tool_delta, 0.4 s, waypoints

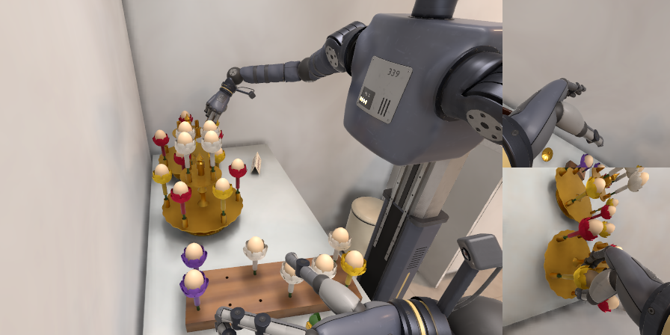R -152 496 1139, -41 90 13, -26 2 -96, 41, tips 15 17 124, 24 72 125, 6 75 125, -10 41 59, -22 40 53. L 23 284 197, -74 16 65, 67 10 74, 96, tips 15 12 123, 21 -106 124, 4 -106 125, -13 -107 122, -28 -104 102. Base. Camera 691, 2 53 85, 100 -3 0

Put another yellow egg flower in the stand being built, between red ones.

R500500500500500500519t500488500i500515500m500514500r500500502l500499502 B500500500
